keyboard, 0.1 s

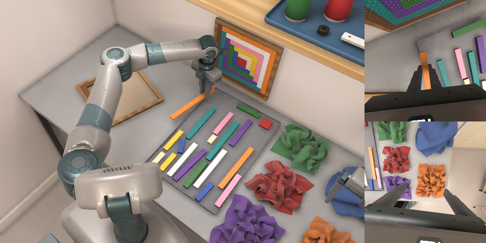R 452 891 329, 0 100 0, 72 0 -70, 128. L 88 1106 949, 0 100 1, 65 0 -76, 21. Camera 1172, -1 81 59, 100 1 0

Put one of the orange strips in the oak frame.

R> a1 L> a16 r1 w3 e7 x21
